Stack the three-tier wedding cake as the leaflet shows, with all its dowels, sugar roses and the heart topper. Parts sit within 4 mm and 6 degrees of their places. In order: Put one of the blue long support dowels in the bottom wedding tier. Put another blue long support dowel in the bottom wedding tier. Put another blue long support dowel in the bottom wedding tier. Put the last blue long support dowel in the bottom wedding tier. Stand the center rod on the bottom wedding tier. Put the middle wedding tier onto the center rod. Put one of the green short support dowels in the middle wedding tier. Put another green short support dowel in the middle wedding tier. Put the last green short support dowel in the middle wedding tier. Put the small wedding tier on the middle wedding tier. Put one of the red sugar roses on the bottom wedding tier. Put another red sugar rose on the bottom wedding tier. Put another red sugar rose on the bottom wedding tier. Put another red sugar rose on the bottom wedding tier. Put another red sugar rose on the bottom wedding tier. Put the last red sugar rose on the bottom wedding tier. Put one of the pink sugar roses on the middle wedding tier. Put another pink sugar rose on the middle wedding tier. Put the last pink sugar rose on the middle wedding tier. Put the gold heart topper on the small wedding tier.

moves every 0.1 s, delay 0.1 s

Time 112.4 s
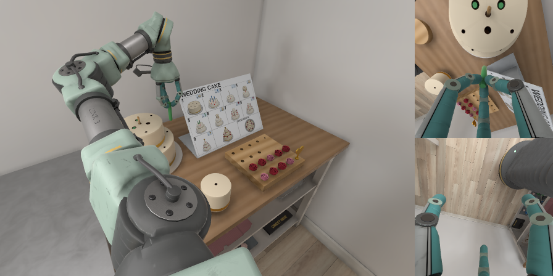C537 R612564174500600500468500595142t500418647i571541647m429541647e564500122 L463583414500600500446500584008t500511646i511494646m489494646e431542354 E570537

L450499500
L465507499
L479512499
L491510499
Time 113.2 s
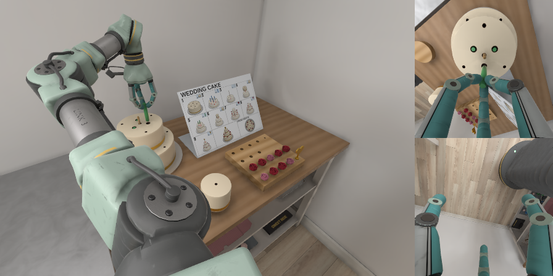C537 R612564174500600500468500595142t500418647i571541647m429541647e565500122 L443585415500600500446500584008t500511646i511494646m489494646e425540349 E570537

L499499498
L499503498
L499507498
L500510499e499511502
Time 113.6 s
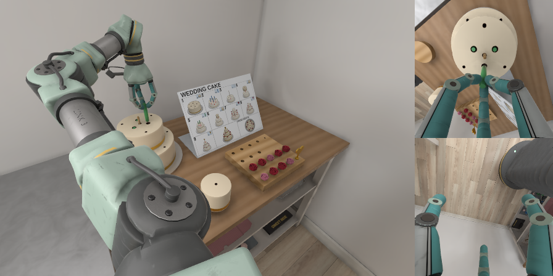C537 R612564174500600500468500595142t500418647i571541647m429541647e565500122 L443586415500600500446500584008t500510646i511494646m489494646e425541349 E570537

L500513499
L500521499
L499529499
L499532498
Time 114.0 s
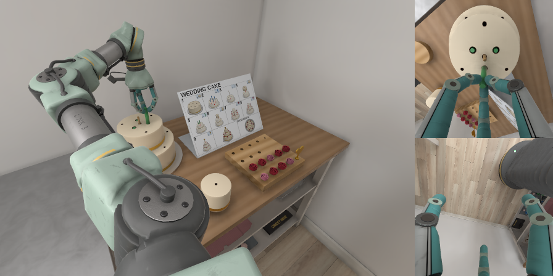C537 R612564174500600500468500595142t500418647i571541647m429541647e565500122 L443591415500600500446500584008t500510646i511494646m489494646e424545349 E570537

L499530498
L500520498
hold
hold
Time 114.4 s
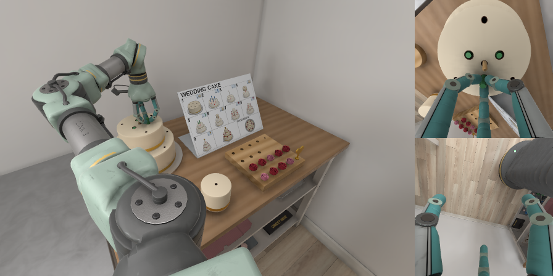C537 R612564174500600500468500595142t500418647i571541647m429541647e565500122 L443602415500600500446500584008t500511646i511494646m489494646e423551348 E570537

hold
hold
Lt500494498i492504496m508504496
L500497498t500501500i499500500m501500500
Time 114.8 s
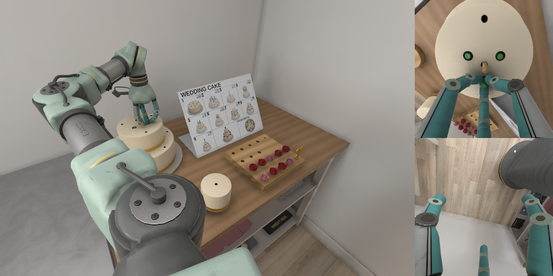C537 R612564174500600500468500595142t500418647i571541647m429541647e565500122 L443602415500600500446500584008t500511646i511494646m489494646e423551348 E570537

Lt500501500i501499500m499499500
L500495499t500502500i502498500m498499500
L500488499t500503499i503498499m497498499
L500480498t500509500i507496500m493496500
